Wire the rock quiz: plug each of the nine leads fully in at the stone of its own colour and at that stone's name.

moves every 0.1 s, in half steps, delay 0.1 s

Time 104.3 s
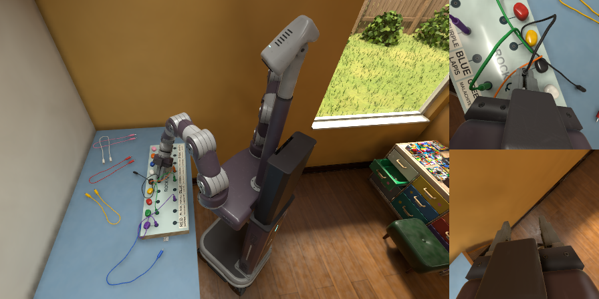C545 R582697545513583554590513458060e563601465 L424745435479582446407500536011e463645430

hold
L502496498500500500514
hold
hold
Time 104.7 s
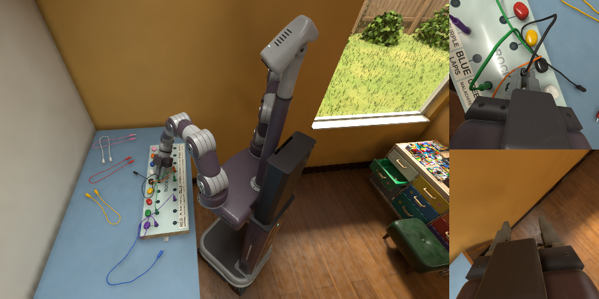C545 R582697545513583554590513458060e563601465 L424745435479582446407500536025e463645430

hold
L500496498
L504482509
L510464521
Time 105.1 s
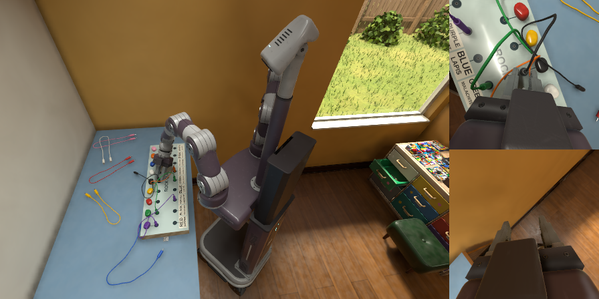C545 R582697545513583554590513458060e563601465 L424744435479582446407500536025e463645430

L511444523
L510430521
L507424516e520462484
L504426509
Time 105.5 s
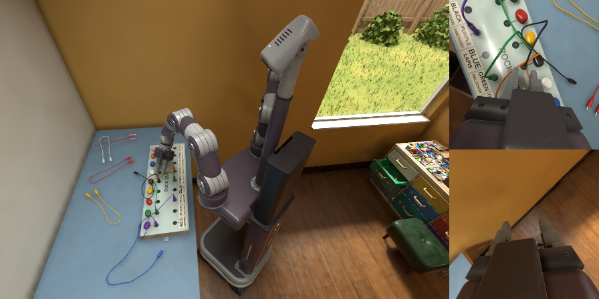C545 R582697545513583554590513458060e563601465 L426734439479582447407500536025e466639430

L501440504
L502458502
L502480500
hold
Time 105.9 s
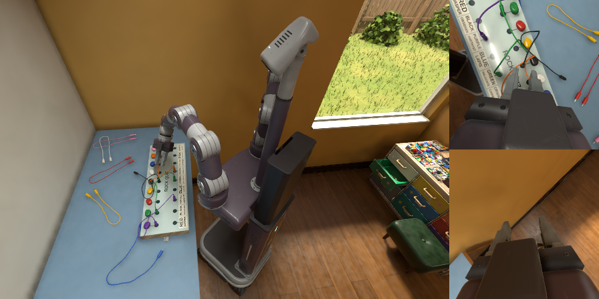C545 R582697545513583554590513458060e563602464 L427721441479582447407500536025e469632427

hold
hold
B501499504
B503497517
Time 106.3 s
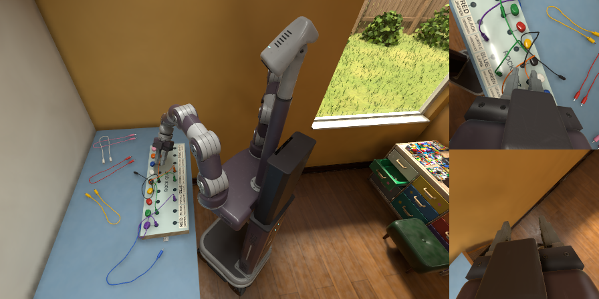C545 R582697546512583554590513459060e563602464 L427721441480582446407500536025e469632427

B506494534
B510492550
B513490561
B514489567
